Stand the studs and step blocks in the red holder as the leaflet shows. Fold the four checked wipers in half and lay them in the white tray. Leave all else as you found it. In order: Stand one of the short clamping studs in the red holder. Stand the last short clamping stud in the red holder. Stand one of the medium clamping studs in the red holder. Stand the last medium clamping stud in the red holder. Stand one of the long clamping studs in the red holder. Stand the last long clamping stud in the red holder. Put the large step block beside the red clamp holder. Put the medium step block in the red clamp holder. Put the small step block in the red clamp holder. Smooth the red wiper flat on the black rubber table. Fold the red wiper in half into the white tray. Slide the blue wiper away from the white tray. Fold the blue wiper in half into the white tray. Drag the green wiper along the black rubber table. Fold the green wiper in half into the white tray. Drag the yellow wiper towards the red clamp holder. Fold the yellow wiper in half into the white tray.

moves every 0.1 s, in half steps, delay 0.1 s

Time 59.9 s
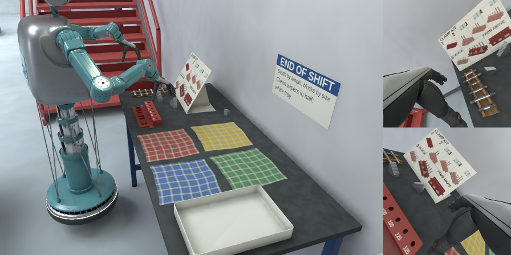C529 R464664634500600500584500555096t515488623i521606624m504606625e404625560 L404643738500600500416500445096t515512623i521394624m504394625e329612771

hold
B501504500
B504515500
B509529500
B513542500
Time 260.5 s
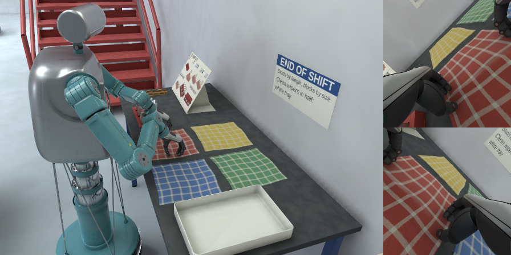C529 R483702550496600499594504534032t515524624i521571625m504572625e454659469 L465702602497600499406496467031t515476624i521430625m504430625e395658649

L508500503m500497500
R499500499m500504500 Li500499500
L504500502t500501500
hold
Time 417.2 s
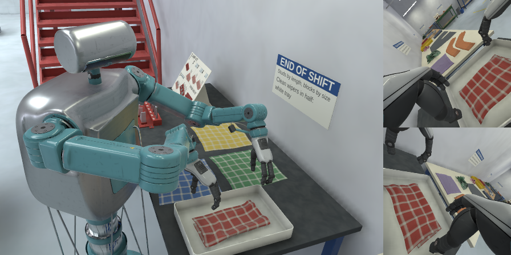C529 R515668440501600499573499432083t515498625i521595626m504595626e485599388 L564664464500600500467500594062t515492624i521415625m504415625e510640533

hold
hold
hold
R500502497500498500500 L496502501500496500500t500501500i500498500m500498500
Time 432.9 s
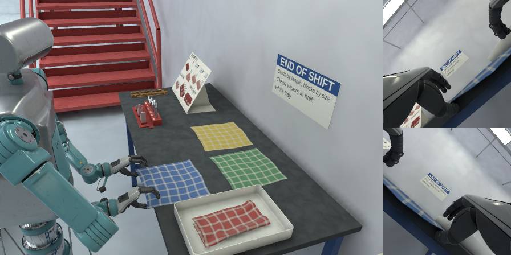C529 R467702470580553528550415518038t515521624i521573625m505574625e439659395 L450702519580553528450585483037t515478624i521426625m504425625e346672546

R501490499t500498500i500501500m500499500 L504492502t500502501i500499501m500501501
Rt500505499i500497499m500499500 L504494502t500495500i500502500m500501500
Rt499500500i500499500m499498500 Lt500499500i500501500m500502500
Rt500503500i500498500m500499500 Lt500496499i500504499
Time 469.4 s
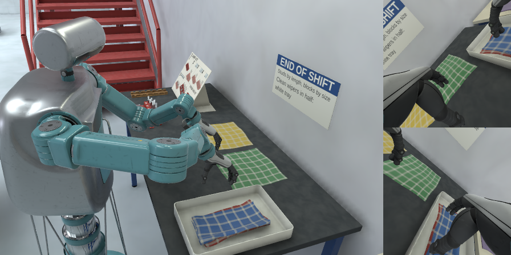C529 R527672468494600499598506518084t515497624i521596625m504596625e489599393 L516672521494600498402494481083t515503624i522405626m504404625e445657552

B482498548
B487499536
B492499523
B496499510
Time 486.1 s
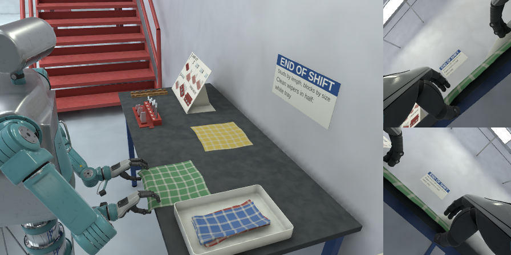C529 R468705467580554528551416517050t515514625i521580626m504579625e439660394 L451706518580553528450585482050t515486624i521421625m504421625e347674543

R506488503t500504500i500495500m500495500 L504486502t500498500i500502500
R500486500t500505500i500495500 L497484500t500495500i500505500m500505500
R496484498t500504500i500495500m500496500 L493484498t500496500i500505500
R493486498i500495500m500495500 L492484497i500505500m500504500
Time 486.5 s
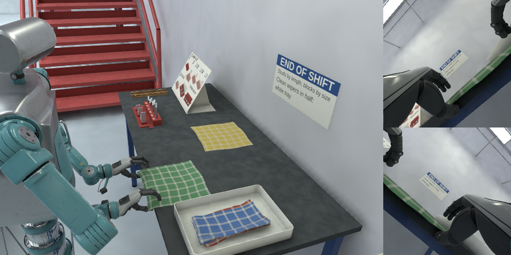C529 R469703468580553528550415517040t516519624i521574626m504575625e440659393 L451703518580553528450585482043t515482624i521424625m504423625e347674543

R494488497t500504500i500496500m500495500 L494484497t500496500i500505500m500504500
R499490499t499500500i500499500m499500500 L499488499t500497500m500504500
R500492500t500506499i500496499m500499499 L503492500t500499500i500499500m500501500
Rt500499500i500499500m499500500 L501496501t500496500i500503500m500501500
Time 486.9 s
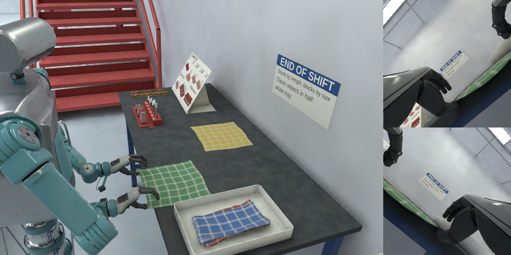C529 R468700467580553528550415517034t515522624i521570625m504571625e440659392 L450700517580553528450585482033t515478624i521430625m504428625e345673544

Rt500505499i500496499m500497500 Lt500499500i500501500m500501500
Rt501509499i500494499m500496500 Lt500497500i500502500
Rt500499500i500501500m500501500 Lt500491498i500505499m500504499
Rt500497501m500501500 Lt500499500i500501500m500499500
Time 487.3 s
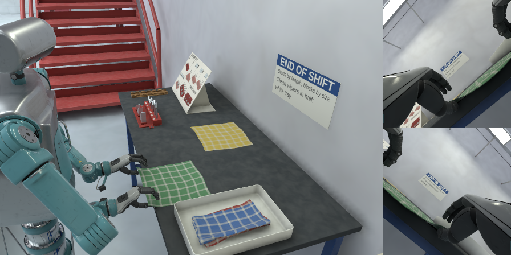C529 R468700467580553528550415517023t516529623i521565624m504568625e440658392 L451700518580553528450585482030t515475624i521431625m504429625e345673544

Rt499495501 Lt500502500i500499500m500501500
Lm500500501
Rm500499500
hold
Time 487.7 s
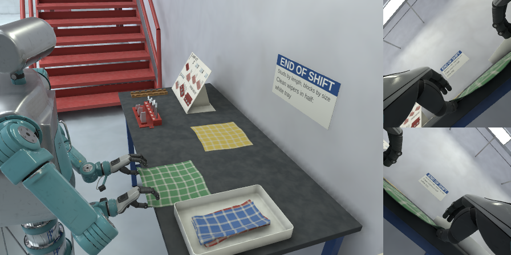C529 R468700467580553528550415517030t515525624i521569625m504570625e440658392 L451700518580553528450585482029t515475624i521431625m504431625e345673544

hold
Rt500501500i500501500m500501500 Lt500499500
R499502499t500505499i500498500m500499500 L499502499t500495499i500502499m500502499
Rt500502500i500499500 L499504499t500498500i500501500m500503500
R497504500t500504500i500496500m500496500 L497504500t500497500i500503500m500505500
R497504500t500503500i500496500m500496500 L497504500t500498501
R497504500t500504500m500496500 L496504498i500503500m500505500
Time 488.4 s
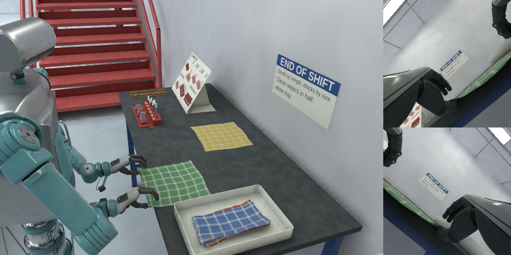C529 R467700467580553528550415517026t515527624i521568625m504568625e440659392 L450700518580553528450585482025t515473624i521432625m504434625e345673544

R497504497t500504500i500496500m500496500 L497504497t500497500i500503500m500505500
R496504498i500496500m500496500 L499504499t500496500i500506500m500505500
R497504500t500503500i500496500m500496500 L497504500t500495500i500503501m500505500
R497504500t500503500i500496500m500496500 L497504500i500504500m500505500
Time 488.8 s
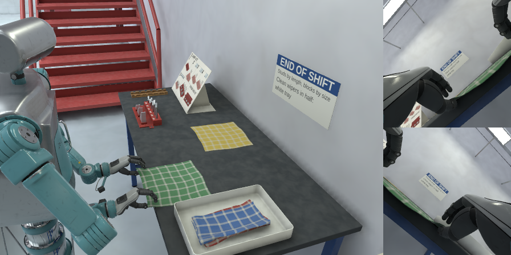C529 R467701467580553528550415517016t515532624i521562625m504563625e439659392 L450701517580553528450585482016t515470624i521437625m504440625e345673544

R499504499t500504500i500496500m500496500 L496504498t500496500i500505500m500505500
R497504500i500496500m500496500 L496504498t500495500i500506500m500505500
R497504500t500504500i500496500m500495500 Li500505500m500505500
Rt500504500i500495500m500495500 Lt499495500i500505500m500505500
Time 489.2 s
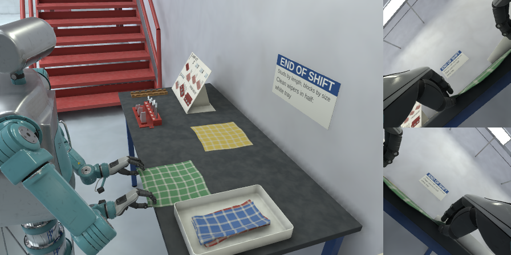C529 R466702467580553528550415517007t516536624i521558625m504558625e439660392 L449702517580553528450585482005t516464625i521442626m504446626e345673544

Rt500504500i500495500m500495500 L500502500t499495500i500506500m500505500
Rt499504500i500495500m500495500 Lt500495500i500506500m500505500
Rt500504500i500495500m500495500 Lt500493499i500507498
Rt500506500i500494499m500494500 Lt500494498i499505498m500503498
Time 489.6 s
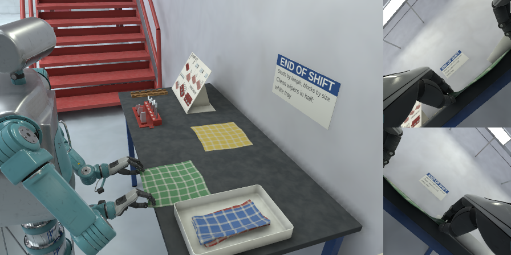C529 R466702467580553528550415517000t515538625i521553626m504553626e439660392 L449702517580553528450585482000t515462625i522447626m504450627e345673544

Rt500506499i500497499m500498499 Lt500488496i499509497m500505497
Rt500512496i499492497m501495497 Lt501482493i498513495m500506496
Rt501519493i499488495m501492495 Lt501480493i498514495m501507497
Rt501522492i499487495m501491496
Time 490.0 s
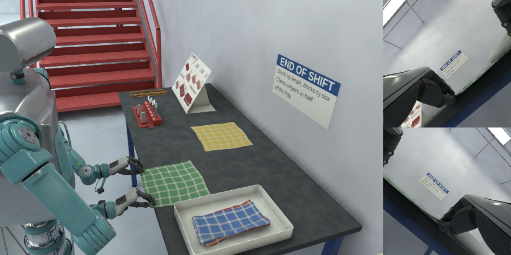C529 R466702467580553528550415517000t515538626i521550625m504552626e439660392 L449702517580553528450585482000t515461625i521448626m504453625e345673544

Lm501505497
hold
Ri497490496
R500500500 L500498500
R500496500499500501500 L500494500
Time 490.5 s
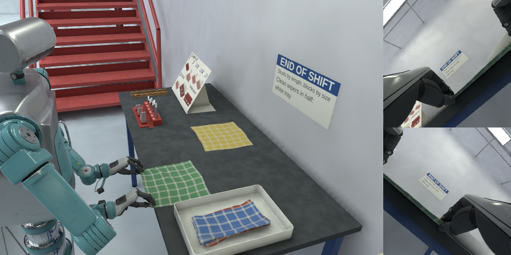C529 R466702467580553528550415517000t515538626i523548625m504551626e439660392 L449702517580553528450585482000t515461625i520448626m505453625e345673544

R500488500 L501488501499500501500
R503482500498500504500 L503482503498502504500
R506474500498502507500 L504474502498502504500
R508468503498502507500 L507468502498500507500
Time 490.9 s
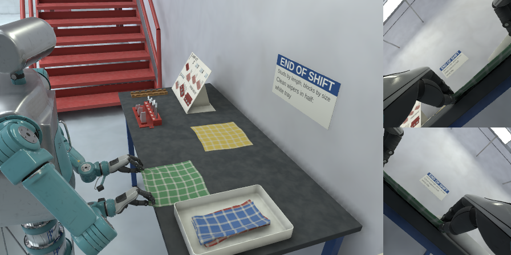C529 R466700467579555527552416518000t515539625i522549625m504550626e439659391 L449699517579555527448583482000t515461625i520448626m505453625e344673544

R511464503497500508500 L511464503497498508500e502498509
R515460505497500511500 L515460505497500511500
R520456507497500511500e526472490 L518456508497500511500
R521454508495500513500 L521454508495500513500
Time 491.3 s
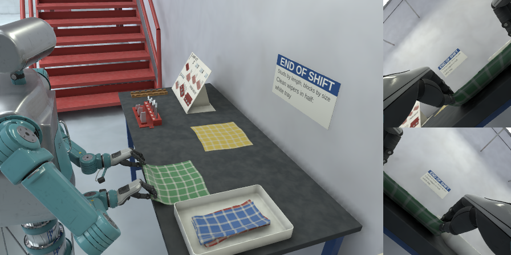C529 R469692468575561526558421519000t515539625i522549625m504550626e443655388 L452692518575561526442579480000t515461625i520448626m505453625e344672546

R522452507495500515500 L524452508495500515500
R522452507495500515500 L524452508495500515500
R521456508497500514500 L522454507495500513500
R520460507497500511500e521472497 L520460507495500513500
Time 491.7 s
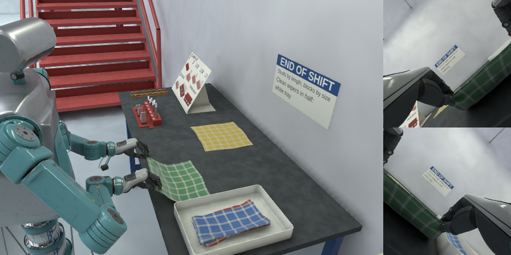C529 R473682469568569523566428522000t515539625i522549625m504550626e448649386 L456682519568569523434572477000t515461625i520448626m505453625e347673547

R515468505497500508500 L515468505498500510500
R511478503497500506500 L510480505498500507500
R507488502498500504500 L504490502
hold
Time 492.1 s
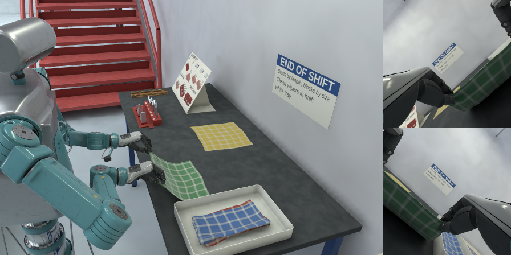C529 R476676470563574522570433524000t515539625i523549625m504549626e451644385 L459677520564574521430567476000t515461625i520448626m505453625e353673547

L500498500
hold
hold
R503496500499500501500 L504494502500500503500
R507488502498500504500 L508488503498500504500
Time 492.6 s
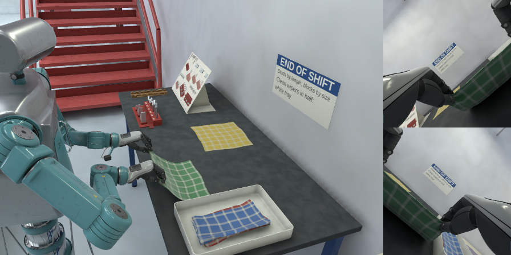C529 R476676470563574522570433524000t515539625i523549625m504549626e452644385 L459676520563574521430567476000t515461625i520448626m505453625e353673547

R513474505498500507500 L514476506497500506500
R520464507498500510500 L518466508497500508500
R527454508495500513500 L525452510495500513500e556492505
R531444510495500515500 L531444510495500515500e572488505
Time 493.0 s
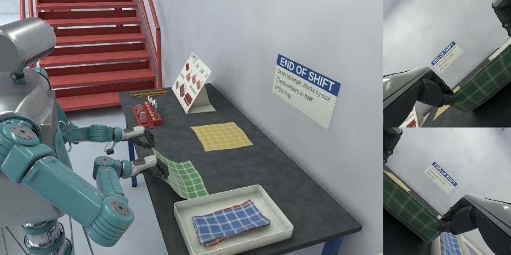C529 R479671471559578521574438525000t515539625i523549625m504549626e453641385 L462671521560578520426563475000t515461625i520448626m505453625e358672548

R532438511494500517500 L534438510495500518500
R532436511494500517500e528450510 L533436513495500518500
R526434511494502517500e528450515 L531434513495502518500
R519434509495504515500e525456521 L528434513495504515500
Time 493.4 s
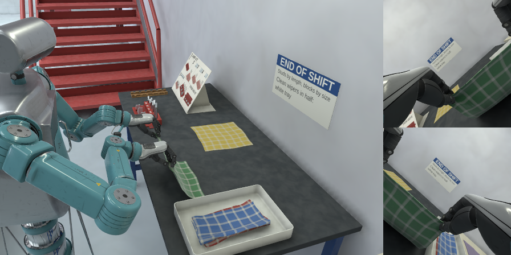C529 R485658473549585517581448527000t515539625i523549625m504549626e459632387 L468658524549585517419552473000t515461625i520448626m505453625e374669548

R512434508496508517500e521462526 L525432512495508515500
R507432507496510517500e520462533 L522430512495510515500
R497432508497512514500e518464543 L519432515497512514500
R488436508497516511500e516468550 L515436516498516513500
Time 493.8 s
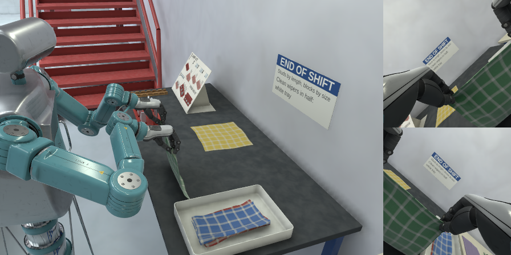C529 R487644475539591512588459524000t515539625i523549625m504549626e463623392 L473644526540591511412542476000t515461625i520448626m505453625e390662549

R481446509497518511500e514472557 L513446518498518510500
R474454513498520510500e516456559 L512454519498520510500
R467466517498522507500e519400550 L508466520498522507500
R464476517498524504500e512360549 L506474522501524504500
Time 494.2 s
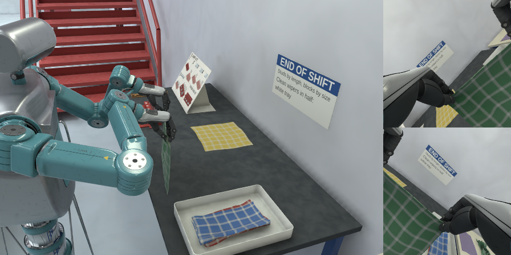C529 R481633478533594505594466511000t515539625i523549625m504549626e468610406 L476632530533594504406534490000t515461625i520448626m505453625e400652553

R461482517500526503500e498358554 L506480522500524503500
R460486518501528504500e483376564 L506484522500526503500
R458486519501528504500e473396568 L506486522500526503500e499492514
R455486522500528506500e467416571 L506488519500526503500e499484520
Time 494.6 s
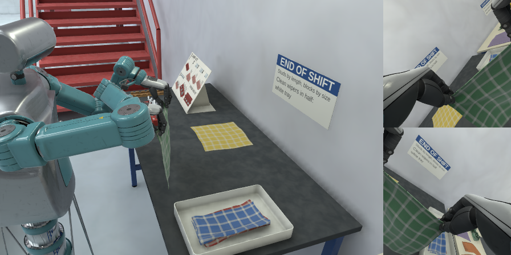C529 R474630481532595499595468494000t515539625i523549625m504549626e467588415 L477629534532595499405532506000t515461625i520448626m505453625e401649557

R455484522501528504500e463432569 L506486516501528501500e500480521
R456486524500528503500e459442568 L505486517501528501500
R456486526500528503500e456450565 L504486516500526503500
R456486529501526504500e453458562 L505486514500526503500
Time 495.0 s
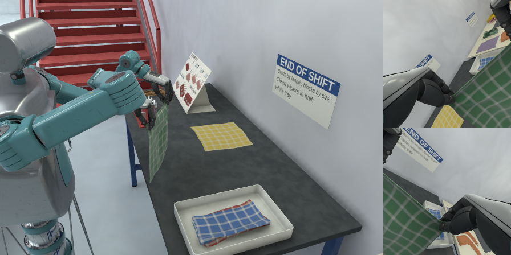C529 R465627485529595493592470475000t515539625i523549625m504549626e459573430 L478626537529595493408530525000t515461625i520448626m505453625e401645561

R456486529501526504500e452464557 L504486513500526503500
R459486529501526504500e452470555 L504486510501528501500
R459486529500526503500e451476553 L504488510501526501500
R462486529500526503500e450480549 L502488509501524504500
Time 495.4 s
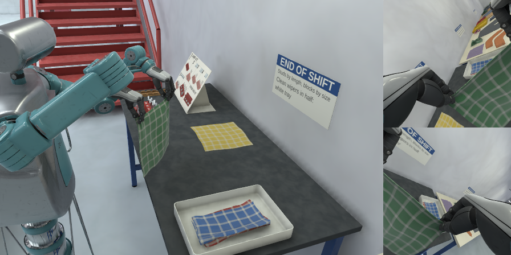C529 R456624491525596489586472457000t515539625i523549625m504549626e449565442 L478623539526596488414528542000t515461625i520448626m505453625e403640563

R468488527500522503500e456484541 L503490506501522504500
R474490521500518503500e463488531 L504490504501518501500
R481494515500512503500e474492521 L501494501500512500500
R488496511501508501500e484496512 L500498503500508500500
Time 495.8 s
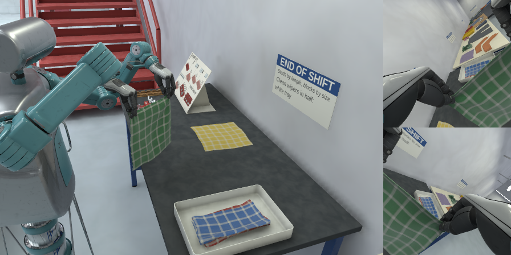C529 R449622496522596485579474445000t515539625i523549625m504549626e439562451 L479621540522596485421526555000t515461625i520448626m505453625e405636564

Re491496505 L501498501500504500500
hold
hold
hold
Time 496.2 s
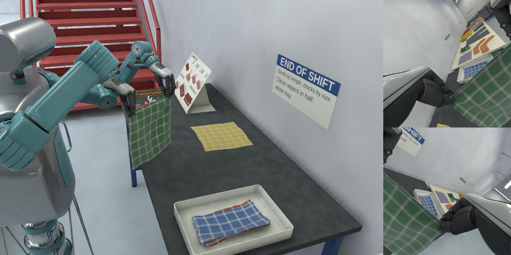C529 R448621497521597485578474443000t515539625i523549625m504549626e437561453 L479621540521596485422526557000t515461625i520448626m505453625e406635564

hold
hold
hold
hold
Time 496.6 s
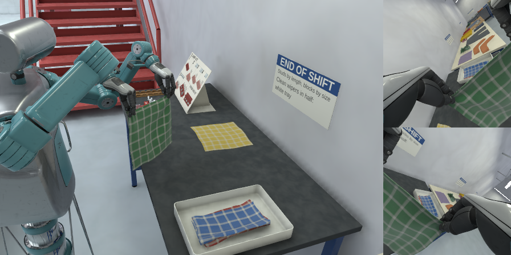C529 R448621497521597485578474443000t515539625i523549625m504549626e437561453 L479621540521596485422526557000t515461625i520448626m505453625e406635564

B501500499
B505501492
B513502480
B522504466
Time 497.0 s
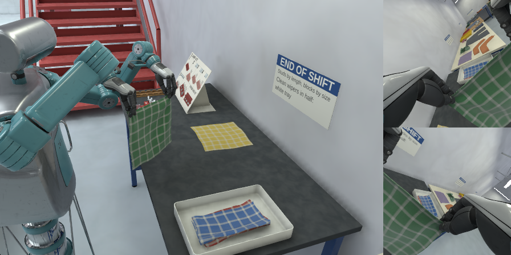C529 R450621497521597485577474442000t515539625i523549625m504549626e438561453 L481621539521596484423526558000t515461625i520448626m505453625e407635564

B530505454
B537505444
B542505436
B546506430
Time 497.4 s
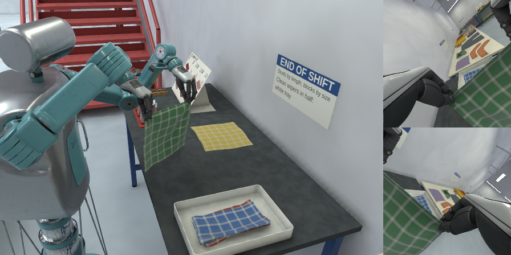C529 R467621489518597482568474431000t515539625i523549625m504549626e447561448 L504621526519596481432526569000t515461625i520448626m505453625e432635563

B548506426
R500500500 B548506425
B547506427
B545506431
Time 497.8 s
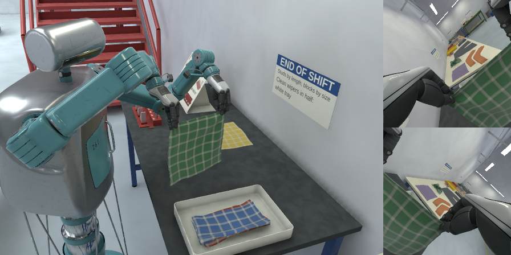C529 R490621473514597478550474418000t515539625i523549625m504549626e461561437 L535621501514597478449526582000t515461625i520448626m505453625e472635553

B540505438
B534505447
B527504458
B519503471
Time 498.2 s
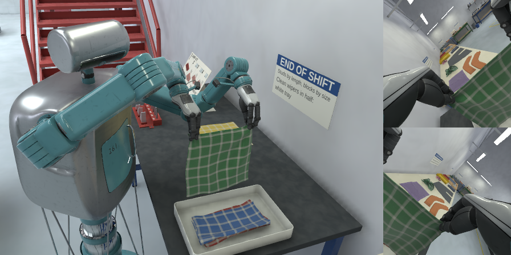C529 R507621455509597476534475409000t515540625i523549625m504549626e473561424 L556621474509597476466526590000t515461625i520448626m505453625e508635534

B510502484
hold
hold
hold
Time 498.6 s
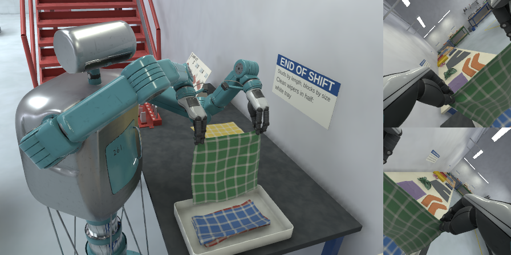C529 R509621452509597476531474408000t515540625i523549625m504549626e475561422 L559621469508597475469526591000t515461625i520448626m505453625e513635531

hold
hold
hold
hold
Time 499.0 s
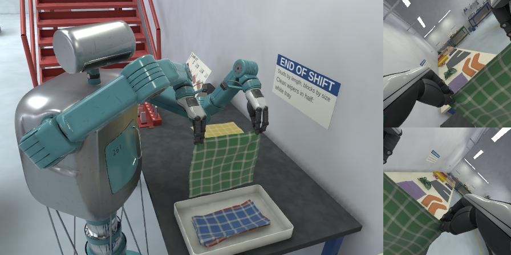C529 R509621452509597476531474409000t515540625i523549625m504549626e474561422 L559621470509596475468526591000t515461625i520448626m505453625e512635531

hold
hold
hold
hold
